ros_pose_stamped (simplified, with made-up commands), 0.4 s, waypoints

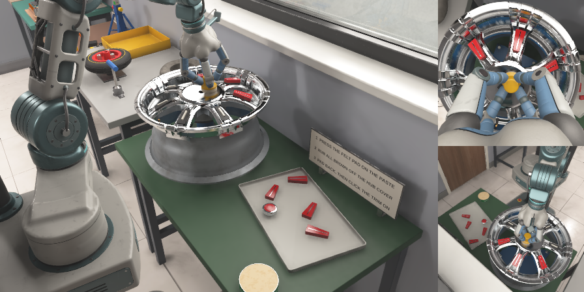R 511 338 250, 20 12 -97, -25 -95 -17, 24, tips 0 -21 156, 21 0 156, 0 22 157, -21 0 156. Base. Camera 109 -616 747, 33 75 -58, 89 -44 -7
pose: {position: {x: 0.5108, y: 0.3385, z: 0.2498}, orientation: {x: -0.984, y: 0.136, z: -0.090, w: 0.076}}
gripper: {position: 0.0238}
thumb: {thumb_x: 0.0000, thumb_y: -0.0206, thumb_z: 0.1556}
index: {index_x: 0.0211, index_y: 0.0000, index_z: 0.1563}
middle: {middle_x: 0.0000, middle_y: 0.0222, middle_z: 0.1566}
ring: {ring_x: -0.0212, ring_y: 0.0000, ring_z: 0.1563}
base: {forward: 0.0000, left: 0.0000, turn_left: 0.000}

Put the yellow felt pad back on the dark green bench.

pose: {position: {x: 0.4756, y: 0.3573, z: 0.2467}, orientation: {x: -0.984, y: 0.135, z: -0.092, w: 0.076}}
gripper: {position: 0.0088}
thumb: {thumb_x: 0.0000, thumb_y: 0.0004, thumb_z: 0.1446}
index: {index_x: -0.0169, index_y: 0.0030, index_z: 0.1293}
middle: {middle_x: -0.0010, middle_y: -0.0188, middle_z: 0.1247}
ring: {ring_x: 0.0179, ring_y: 0.0020, ring_z: 0.1283}
